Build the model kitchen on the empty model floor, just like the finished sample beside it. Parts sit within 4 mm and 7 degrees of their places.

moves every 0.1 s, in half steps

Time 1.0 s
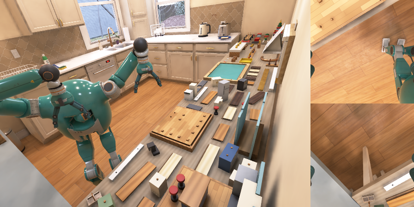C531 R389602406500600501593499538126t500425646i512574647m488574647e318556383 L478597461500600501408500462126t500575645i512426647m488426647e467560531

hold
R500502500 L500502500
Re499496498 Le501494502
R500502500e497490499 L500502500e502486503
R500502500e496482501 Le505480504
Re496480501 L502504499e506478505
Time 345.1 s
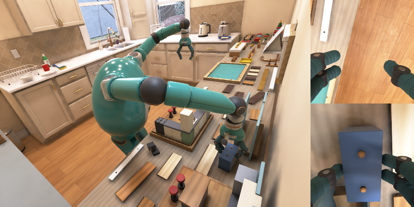C531 R563644372500600500424501565046t500469645i512531646m488531646e494557365 L549591563499600500407499537058t500538645i512463646m488463646e494555608

Rt500500501i500499500m500499500
Rt500508499i500495499m500495499
Rt500518495i500489497m500489497
Rt500521494i500487497m500487497
Rt500517495i500488497m500488497
R500500500m500487497
Rt500515496i500488498m500488498
Rt500514496i500489498m500489498
R500498500t500513497i500490498
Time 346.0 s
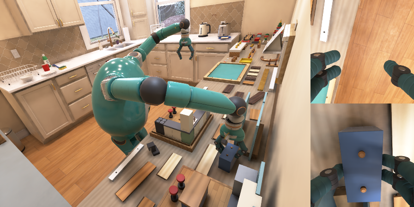C531 R563644372500600500424500565043t500470645i512530646m488530646e494557365 L549591563499600500407499537058t500538645i512463646m488463646e494555608

R500488500m500490498
R500470500t500512497
R498442501i500491498
R495422506
R484408519m500491498e474454498
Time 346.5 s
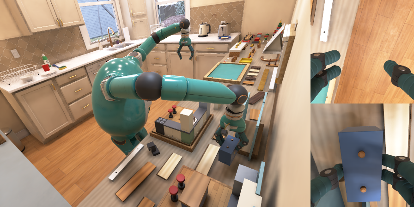C531 R562630372501600500424501565043t500470645i512530646m488530646e491553364 L549591563499600500407499537058t500538645i512463646m488463646e494555608

R469406533501496502500e463448496
R460404544501472502500
R457408551500446500500
R461406553500426500500
R463404552500416500500
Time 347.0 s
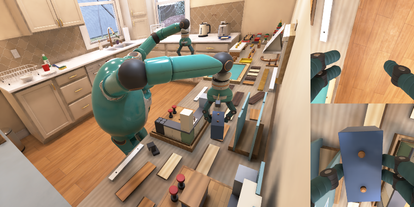C531 R552604385501600500404501527043t500470645i512530646m488530646e481541363 L549591563499600500407499537058t500538645i512463646m488463646e494555608

R466412553498414501500
R468422556498414501500e487472509
R468446559501414502500e491478508
R467468561500412500500e496488505
R468488563498414501500e501494504
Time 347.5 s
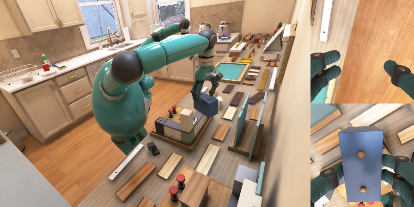C531 R543589401501600500415500447043t500470645i512530646m488530646e477535364 L549591563499600500407499537058t500538645i512463646m488463646e494555608

R469494565500414500500e508496509
R469496572500414500500e511492512
R468502573500414500500
R469510575500414500500
R470518579500414500500
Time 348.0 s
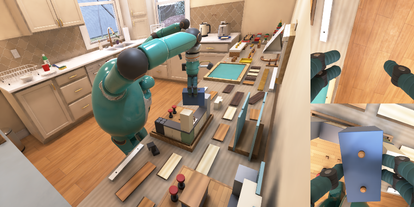C531 R535590419501600500473500404043t500470645i512530646m488530646e481534367 L549591563499600500407499537058t500538645i512463646m488463646e494555608

R469540582500414500500
R470562586501414502500e542506529
R471578588501414502500
R472588590500416500500
R473594584500422500500
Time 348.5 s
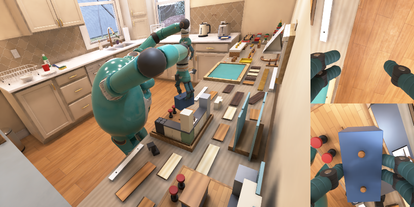C531 R526610445500600499558500419043t500470645i512530646m488530646e494538376 L549591563499600500407499537058t500538645i512463646m488463646e494555608

R476592575502434499500
R482586556502452499500e551536543
R489576534500470500500e537532533
R496554515500486500500e523528516
R498532504e508514504
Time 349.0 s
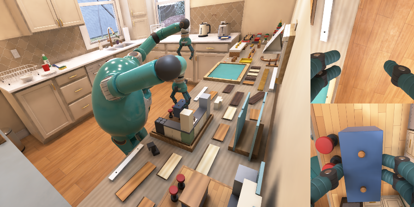C531 R523630456500600500582500443043t500470645i512530646m488530646e507547386 L549591563499600500407499537058t500538645i512463646m488463646e494555608

R499516498
hold
R500500500
hold
R500500500
R502504499
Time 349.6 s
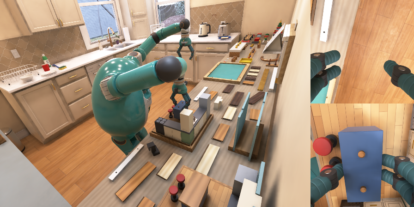C531 R523631456500600500582500442043t500470645i512530646m488530646e508548386 L549591563499600500407499537058t500538645i512463646m488463646e494555608

R503508498
R503510498500498500500
R502510499
R502510499
R500510500
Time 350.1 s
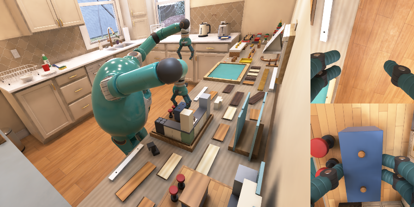C531 R524634455500600500582500443043t500470645i512530646m488530646e508550386 L549591563499600500407499537058t500538645i512463646m488463646e494555608

R500510500
R499510498
R499510498
R500510500
R500508500
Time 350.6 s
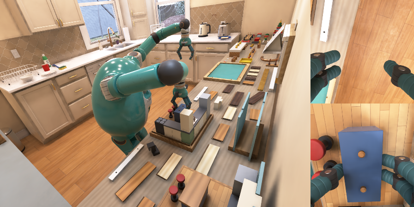C531 R523637455500600500582500443043t500470645i512530646m488530646e509552386 L549591563499600500407499537058t500538645i512463646m488463646e494555608

R500504500
hold
hold
R500500500
hold
R500500500
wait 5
Rt500510498i500493499m500492499
Rt500504500i500497500m500497500
Rt500499500i500501500m500501500
Rt500498500i500502500m500502500
Rt500497500i500503500m500503500
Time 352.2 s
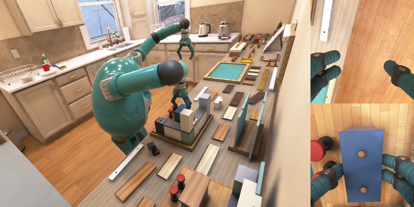C531 R524637455500600500582500443047t500468645i512532647m488532647e509552387 L549591563499600500407499537058t500538645i512463646m488463646e494555608

Rt500496500i500504500m500504500
Rt500494500i500505500m500505500
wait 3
Rt500499500
hold
hold
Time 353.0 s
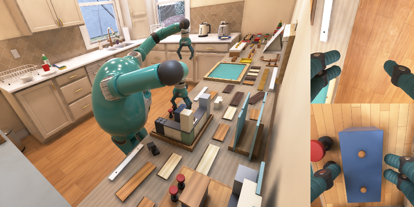C531 R524637455500600500582500443058t500462645i512537647m488537647e509552387 L549591563499600500407499537058t500538645i512463646m488463646e494555608

R500486500
R502468499t500504500i500496500m500496500
R512442492t500512500i500488500m500488500
R525422483499500498500t500509500i500492500m500492500
R549408469497500495500t500506499i500495499m500495499
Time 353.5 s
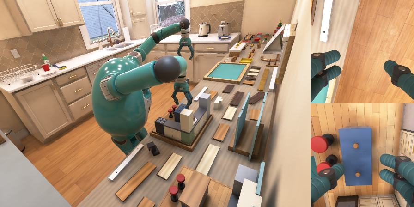C531 R526625454501600500582499443043t500470646i512530647m488529647e505547384 L549591563499600500407499537058t500538645i512463646m488463646e494555608

R570406454494502492500t500502500i500497500m500497500e470462484
R588406442493502490500t500505499i500496499m500496499e472464488
R598408435492500488500t500513497i500490498m500490498
R602422433492500488500t500502500i500499500m500499500
R602442433490500490500t500508498i500494499m500494499
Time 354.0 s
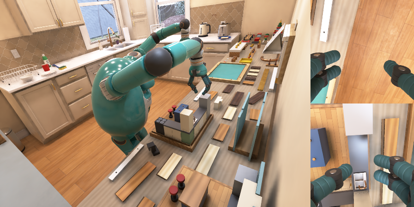C531 R550600438510599494581489443026t500479644i512523645m488522645e499539381 L549591563499600500407499537058t500538645i512463646m488463646e494555608

R602468433490500490500t500495502i500502501m500503501
R603488431491500487500m500502501
R603500431491500487500i500503501e520512518
R600502434491500487500
R593500441491500487500
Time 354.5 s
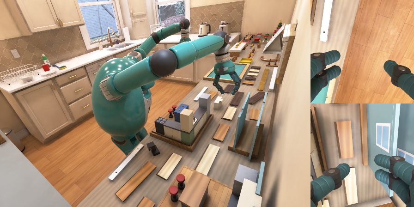C531 R578596418519597486579476444033t500475645i512524646m488525646e504542385 L549591563499600500407499537058t500538645i512463646m488463646e494555608

R580502450493500490500
R559504462494500492500
R536502478
R516500491498500497500
hold
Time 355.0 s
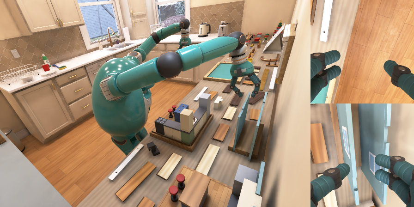C531 R592596410524595483578470445033t500474645i512525646m488525647e509546390 L549591563499600500407499537058t500538645i512463646m488463646e494555608

hold
hold
hold
R499508503
R499518503
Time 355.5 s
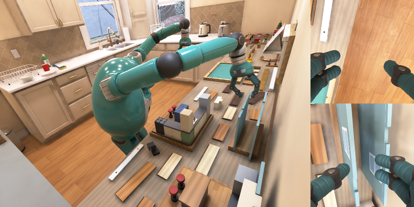C531 R592597410525595482578470445033t500474645i512525646m488525647e509546390 L549591563499600500407499537058t500538645i512463646m488463646e494555608

R499536503
R501550502
R500556500
R500554500t500504500i500497500m500496500
R500540500t500505500i500490500m500490500
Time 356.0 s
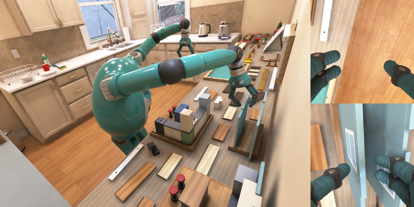C531 R592611410525595482578469445031t500476645i512524646m488523647e510552388 L549591563499600500407499537058t500538645i512463646m488463646e494555608

R500524500t500505500m500490500
R500510500t500505500i500496500m500495500
Rt500505500i500496500m500496500
Rt500501500i500500501m500499500
Rt500505498i500495499m500495499
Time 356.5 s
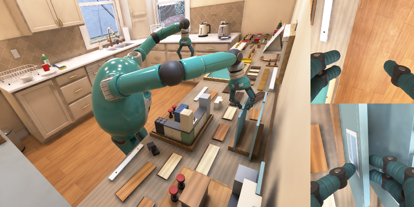C531 R592613410525595482578469445017t500482645i512516647m488515647e510553388 L549591563499600500407499537058t500538645i512463646m488463646e494555608

Rt500503500i500497500m500497500
Rt500504500i500495500m500495500
Rt500503501i500496500m500496500
Rt500504500i500495500m500495500
Rt500504500i500495500m500495500
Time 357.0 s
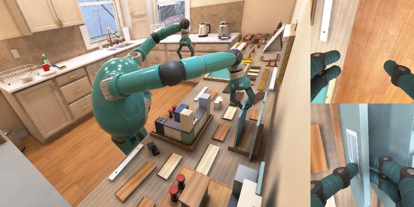C531 R592613410525595482578470445006t500487646i512510647m488510647e510553388 L549591563499600500407499537058t500538645i512463646m488463646e494555608

Rt500499500i500495500m500500499
Rt500508496i500495497m500494497
Rt500516492i500489494m500488494
Rt500523488i500485492m500484492
Rt500521489
Rt500520490m500484493
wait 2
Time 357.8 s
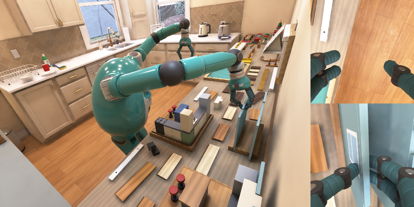C531 R592613410525595482578470445003t500489644i512509646m488509646e510553388 L549591563499600500407499537058t500538645i512463646m488463646e494555608

R500486500
R498468501
R495440506
R487418513503502501500
R475406531508508504500e489452520
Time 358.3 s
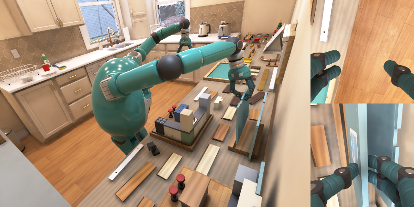C531 R590599412524596484577471443003t500489645i512508646m488508646e509548389 L549591563499600500407499537058t500538645i512463646m488463646e494555608

R459404553511514509500
R443404576513518513500
R435404589516522516500
R434404584514522517500
R443404573513518515500
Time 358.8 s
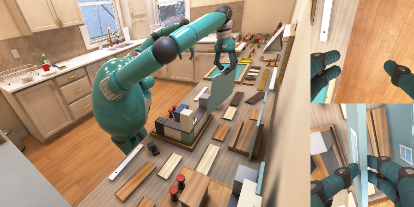C531 R574572433510599493568488427003t500489645i512508646m488508646e506535398 L549591563499600500407499537058t500538645i512463646m488463646e494555608

R460410552510514510500
R474422530505508507500
R487444513502504503500
R498468504
R500488500
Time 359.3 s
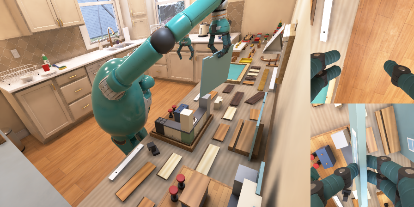C531 R569557439505600496564494423003t500488645i512508646m488508646e506528409 L549591563499600500407499537058t500538645i512463646m488463646e494555608

R500496500
hold
hold
hold
B500501495
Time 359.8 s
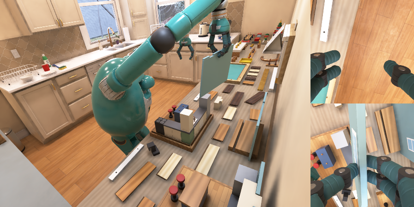C531 R569556439505600496564494423003t500488645i512508646m488508646e505528409 L549591563499600500407499537058t500538645i512463646m488463646e494555608

B500501487
B500502477
R499500498501500502500 B500503468
B500505460
B500506452
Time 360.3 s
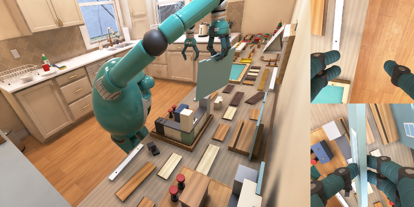C531 R563557426504600496555495417003t500488645i512508646m488508646e498528404 L558591551499600500412499547058t500538645i512463646m488463646e506555603

R501498502 B500506444
B500507437
B501507432
B501508428
B501508424
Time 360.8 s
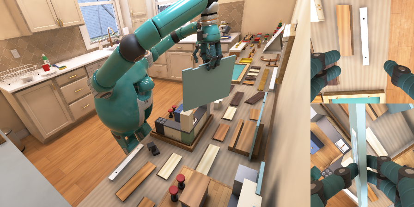C531 R546557401503600495532495405003t500488645i512508646m488508646e478528396 L572591523499600501427499568058t500538645i512463646m488463646e534555588

B500508422
B500508420
B500509420
B501509421
B501509423
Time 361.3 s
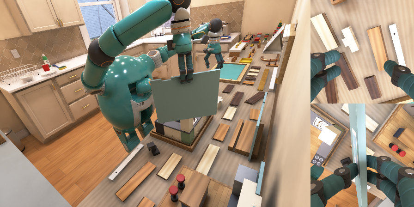C531 R517557377502600495502494400003t500488645i512508646m488508646e452528393 L579591486499600501450499587058t500538645i512463646m488463646e562555559

B501508425
B500507430
B500507436
B500507440
B500506447
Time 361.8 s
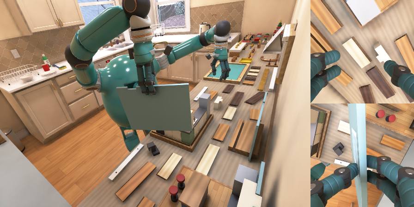C531 R489556365500600494477495403003t500488645i512508646m488508646e429528398 L576591455500600501474499596058t500538645i512463646m488463646e579555528

B500505455
B500504463
B500503472
B500502482
B500501491
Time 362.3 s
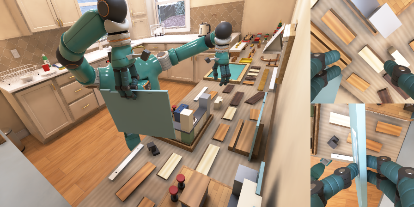C531 R476557362500600494466495406003t500488645i512508646m488508646e418528402 L573591442500600501485499599058t500538645i512463646m488463646e584555512

hold
hold
R501500502
R504508509503502501500
R509520520504504499500
